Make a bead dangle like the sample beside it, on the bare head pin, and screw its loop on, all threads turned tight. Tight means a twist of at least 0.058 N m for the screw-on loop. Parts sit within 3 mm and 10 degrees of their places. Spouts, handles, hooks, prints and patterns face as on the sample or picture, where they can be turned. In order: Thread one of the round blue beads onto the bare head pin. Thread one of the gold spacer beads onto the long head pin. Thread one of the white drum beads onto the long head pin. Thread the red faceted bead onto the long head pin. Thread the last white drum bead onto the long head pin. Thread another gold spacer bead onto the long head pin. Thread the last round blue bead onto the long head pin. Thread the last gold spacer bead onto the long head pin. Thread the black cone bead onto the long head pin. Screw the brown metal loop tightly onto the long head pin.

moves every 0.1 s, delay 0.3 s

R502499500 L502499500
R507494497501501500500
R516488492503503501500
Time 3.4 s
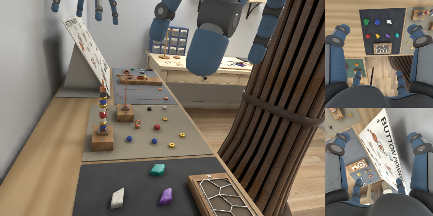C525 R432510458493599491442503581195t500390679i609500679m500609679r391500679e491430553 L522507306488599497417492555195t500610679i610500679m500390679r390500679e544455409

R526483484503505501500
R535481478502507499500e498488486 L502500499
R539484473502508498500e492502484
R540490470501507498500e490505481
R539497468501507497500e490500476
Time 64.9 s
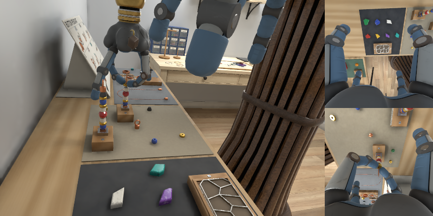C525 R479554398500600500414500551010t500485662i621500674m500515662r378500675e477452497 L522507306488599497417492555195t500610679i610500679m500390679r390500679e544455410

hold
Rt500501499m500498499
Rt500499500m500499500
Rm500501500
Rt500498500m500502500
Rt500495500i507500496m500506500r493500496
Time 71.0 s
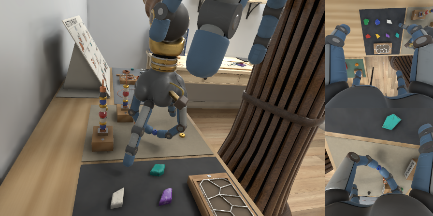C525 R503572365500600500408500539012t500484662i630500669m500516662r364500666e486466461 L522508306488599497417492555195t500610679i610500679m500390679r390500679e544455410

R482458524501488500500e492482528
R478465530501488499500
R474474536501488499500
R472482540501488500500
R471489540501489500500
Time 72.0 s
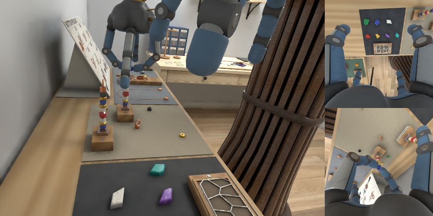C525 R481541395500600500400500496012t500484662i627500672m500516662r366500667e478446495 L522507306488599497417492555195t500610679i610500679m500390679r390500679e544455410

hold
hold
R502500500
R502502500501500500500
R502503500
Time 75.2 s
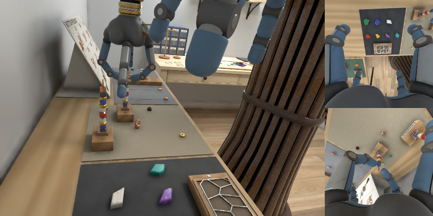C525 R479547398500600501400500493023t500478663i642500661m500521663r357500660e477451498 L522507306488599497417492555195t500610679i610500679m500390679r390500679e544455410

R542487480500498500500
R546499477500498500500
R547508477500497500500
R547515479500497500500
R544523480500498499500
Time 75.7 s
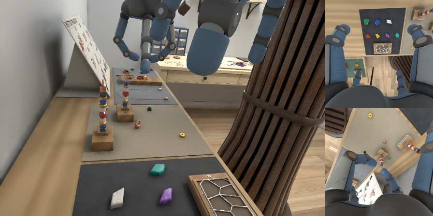C525 R493532391499600500400499490024t500478663i646500657m500522663r355500658e479441494 L522507306488599497417492555195t500610679i610500679m500390679r390500679e544455410

R540530482500498499500
R533537485500498500500
R527542488
R520546492500499500500
R514548495
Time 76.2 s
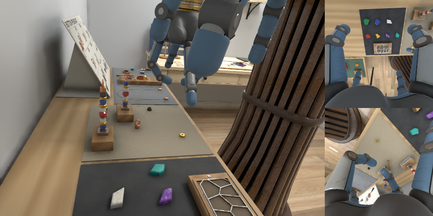C525 R516544380500600501401500486024t500478663i646500658m500522663r355500658e481446476 L522507306488599497417492555195t500610679i610500679m500390679r390500679e544455410

R508545497499499500500
R505539499
R502526500
R501511501
hold
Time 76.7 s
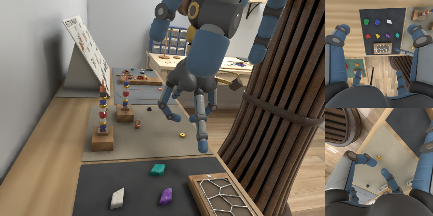C525 R524570377500600501401500484024t500478663i646500658m500522663r355500658e484461465 L522508306488599497417492555195t500610679i610500679m500390679r390500679e544455410

hold
hold
R502507500
R502514500
R502515500
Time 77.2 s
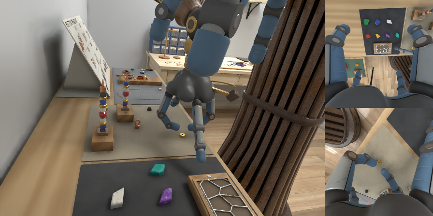C525 R524575377500600501401500484024t500478663i646500658m500522663r355500658e485465465 L522507306488599497417492555195t500610679i610500679m500390679r390500679e544455410

R500510500
hold
R501501501
hold
hold
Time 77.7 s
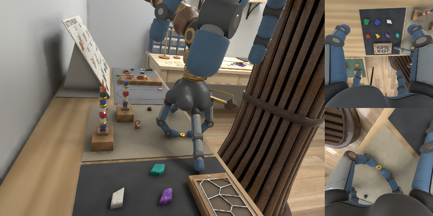C525 R525581377500600501401500484023t500479663i646500658m500521662r355500658e485469464 L522508306488599497417492555195t500610679i610500679m500390679r390500679e544455410

Rt500504500m500496500
hold
Rt500504500m500496500
Rt500504501m500496501
Rt500504501m500496501
Rt500501500i499500501m500498499
Rt500501498i495500504m500496497r504500504
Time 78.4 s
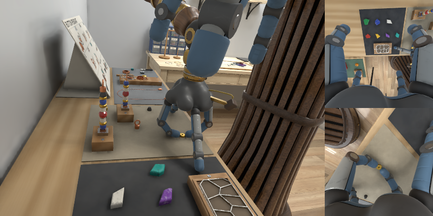C525 R524581377500600500401500484015t500483662i646500658m500518662r355500658e485469464 L522508306488599497417492555195t500610679i610500679m500390679r390500679e544455410

Ri492500507m500496496r508500506
Rt500503498i492500507m500495497r509500508
Ri492500506r508500506
R501499501i492500506r508500506
R501497501
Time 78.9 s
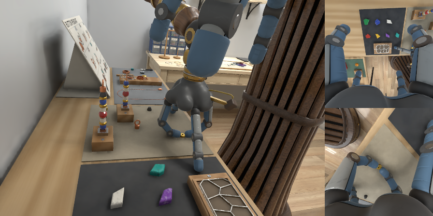C525 R524581377500600500401500484012t500484662i642500661m500516662r359500662e485469464 L522508306488599497417492555195t500610679i610500679m500390679r390500679e544455410

R501491501t500503499i492500506r508500506
R500480500i492500505r508500505
R498468501
R496458503
R491454506500499500500i495500503r504500502
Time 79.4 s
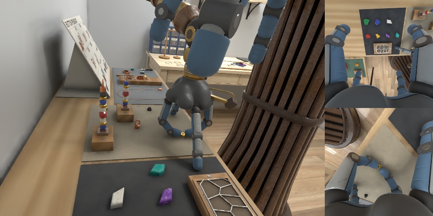C525 R525579377500600500401500484010t500485662i634500667m500515662r367500668e485468464 L522508306488599497417492555195t500610679i610500679m500390679r390500679e544455410

R484454509500498500500i493500504r505500503
R478457511500497499500
R471462514501497500500r505500502
R466469517501496500500
R462476519500496500500
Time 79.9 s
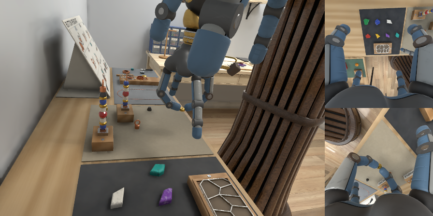C525 R520557379499600500402499483010t500485663i626500672m500515662r374500672e482454471 L522507306488599497417492555195t500610679i610500679m500390679r390500679e544455410

R459483520500496500500
R457488521501495500500
R457492521501495500500
R458496521500496500500
R465500517500497501500
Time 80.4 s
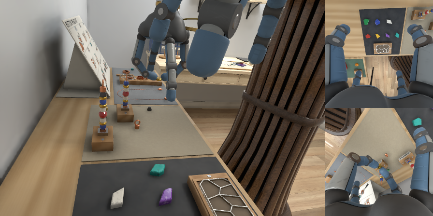C525 R500542388500600500403500475010t500485662i622500674m500515662r380500674e479445487 L522507306488599497417492555195t500610679i610500679m500390679r390500679e544455410

R478505511500497501500
R491506505
R498503501
hold
hold
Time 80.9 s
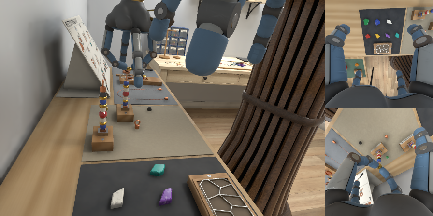C525 R480541397500600500405500467010t500485662i622500674m500515662r380500674e477446499 L522507306488599497417492555195t500610679i610500679m500390679r390500679e544455410

hold
hold
R501500500
R501501501
R502502500
R502503500
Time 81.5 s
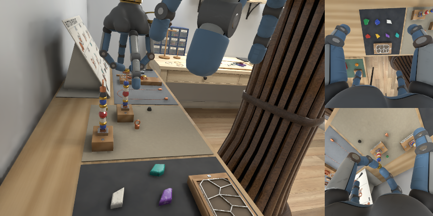C525 R479542398500600500406500467010t500485662i622500674m500515662r380500674e477446499 L522507306488599497417492555195t500610679i610500679m500390679r390500679e544455410

R502504500
R501506500
R501508500
R501509499
R502508499
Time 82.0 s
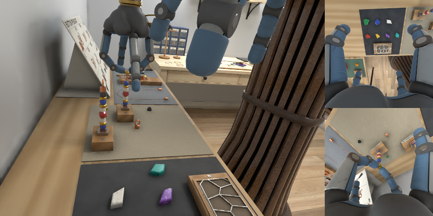C525 R479544398500600500406500467010t500485662i622500674m500515662r380500674e477447499 L522507306488599497417492555195t500610679i610500679m500390679r390500679e544455410

R502507500
R502504500
hold
hold
hold
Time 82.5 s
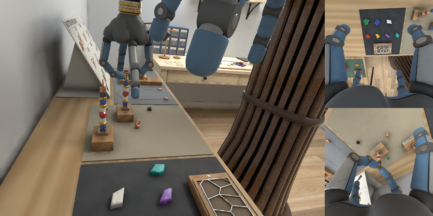C525 R479549398500600500406500467010t500485662i622500674m500515662r380500674e477450499 L522507306488599497417492555195t500610679i610500679m500390679r390500679e544455410

hold
Rt500502498m500498499
Rt500501500m500499500
Rt500499500m500501500
Rt500498500m500502500
Rt500497500m500503500
Rt500494500i510500494m500506500r489500494
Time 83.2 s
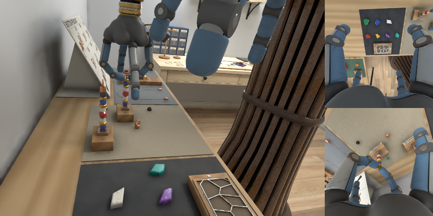C525 R479549398500600500406500467010t500486662i622500674m500515662r380500674e477450499 L522507306488599497417492555195t500610679i610500679m500390679r390500679e544455410

Ri516500490r485500491
Rt500496500i516500489r484500490
Ri514500490r487500491
Ri509500493m500501501r490500493
R501492500i506500495r492500494
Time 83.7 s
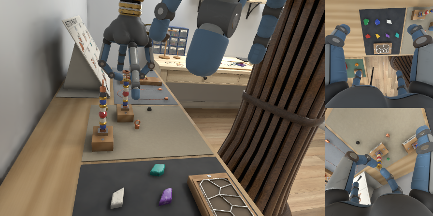C525 R479549398500600500406500467021t500480662i630500670m500520662r371500670e477450499 L522507306488599497417492555195t500610679i610500679m500390679r390500679e544455410

R501481500r495500496
R506470503500496500500i501500499
R513462509501489500500i504500497
R522464517501484500500
R532474525500482500500i502500498
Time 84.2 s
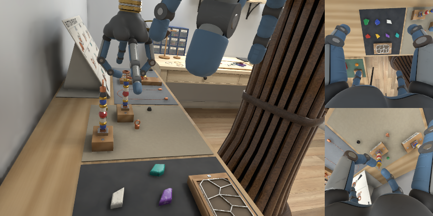C525 R478546398500600500406500467024t500478663i643500660m500522663r355500658e477448499 L522507306488599497417492555195t500610679i610500679m500390679r390500679e544455410

R535490529500482500500
R533505527501482499500
R526523520501482499500
R515539511501482499500
R507548504501483499500
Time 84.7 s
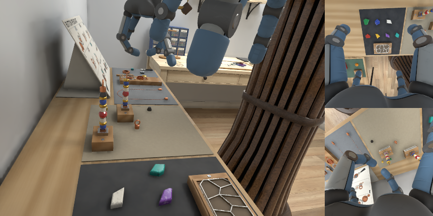C525 R491531408499600499418499442024t500478662i646500657m500522663r354500658e478438510 L522507306488599497417492555195t500610679i610500679m500390679r390500679e544455410

R504551502500483500500
R503550501500483500500
R503548501500483500500
R502543501499485500500
R502537501499489501500
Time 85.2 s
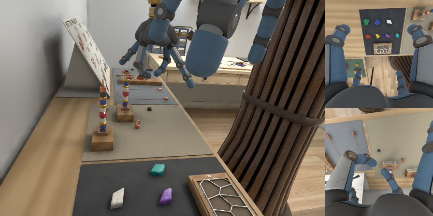C525 R498552415500600500442500418024t500478662i646500658m500522663r354500658e477450512 L522508306489599497417492555195t500610679i610500679m500390679r390500679e544455410

R502525500500493501500
R501511499
R501501500
hold
hold
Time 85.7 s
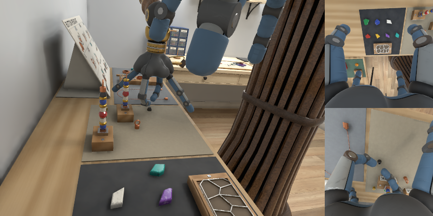C525 R498574415500600500464500407024t500478662i646500658m500522663r354500658e476463508 L522507306488599497417492555195t500610679i610500679m500390679r390500679e544455410

hold
R501507499
R501514499
R502514499
R501509499
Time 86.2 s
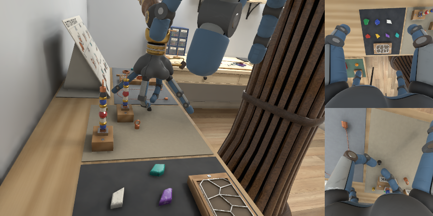C525 R498575415500600500464500407024t500478662i646500658m500522663r354500658e476463508 L522507306488599497417492555195t500610679i610500679m500390679r390500679e544455410

R501504500
hold
hold
hold
hold
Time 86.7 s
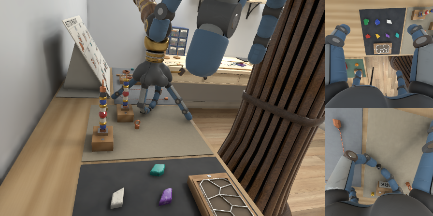C525 R498581415500600500464500407024t500478662i646500658m500522663r354500658e476467507 L522507306488599497417492555195t500610679i610500679m500390679r390500679e544455410

Rt500502500m500497500
Rt500505500m500495500
hold
Rt500505500m500495500
Rt500504500m500495500
Rt500501500m500499500
Rt500502499i496500504m500497498r502500502
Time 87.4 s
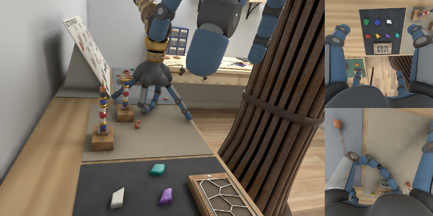C525 R498581415500600500464500407015t500483662i646500658m500518662r354500658e476467507 L522507306488599497417492555195t500610679i610500679m500390679r390500679e544455410

Ri493500506r506500505
Ri492500506m500496498r508500506
Rt500502499i493500506r507500506
Ri492500506r508500506
R502498500i492500506r508500506
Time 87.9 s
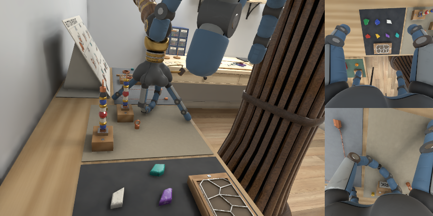C525 R498581415500600500464500407011t500485662i641500662m500515662r358500661e476467507 L522507306488599497417492555195t500610679i610500679m500390679r390500679e544455410

R502495500t500503498i496500503r505500503e500503502
R501488500r505500503
R500478500r505500503
R501466499r506500504
R501457499
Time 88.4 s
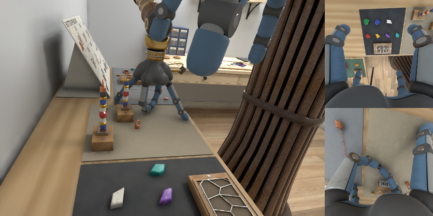C525 R498579415500600500464500407010t500485663i632500669m500515663r367500667e476467508 L522507306488599497417492555195t500610679i610500679m500390679r390500679e544455410

R499453497500501500500
R497452495500503500500
R491454491500505500500
R485457487501507500500
R479465480501511499500
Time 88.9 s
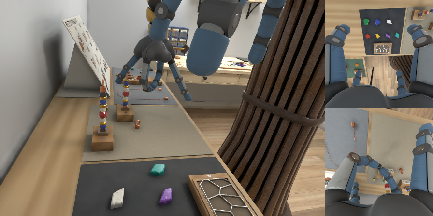C525 R497558414500600500463500407010t500485663i632500669m500515663r373500671e476455510 L522507306488599497417492555195t500610679i610500679m500390679r390500679e544455410

R474473475500514500500
R470484473500516500500
R471494475500515500500
R481506483500510501500
R491512492500506501500
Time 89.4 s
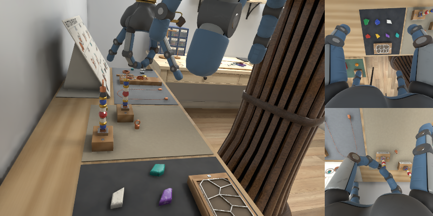C525 R486539404500600500446500416010t500485663i632500669m500515663r373500672e477444506 L522507306488599497417492555195t500610679i610500679m500390679r390500679e544455410

R498509497
hold
hold
hold
hold
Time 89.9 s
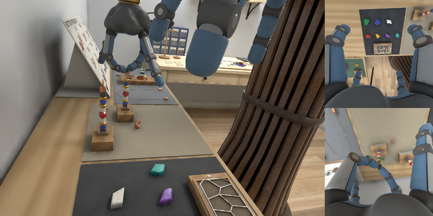C525 R478542398501600501434501425010t500485663i632500669m500515663r373500672e477447499 L522507306488599497417492555195t500610679i610500679m500390679r390500679e544455410

hold
hold
R502499499
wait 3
R501501500
R501502500
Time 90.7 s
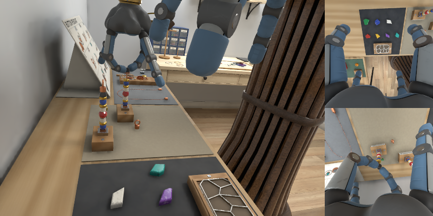C525 R479542397500600500434501425010t500485663i632500669m500515663r373500672e477447499 L522507306488599497417492555195t500610679i610500679m500390679r390500679e544455410

R502502500
R502503500
R502504500
R501506500
R501508500
R502508500
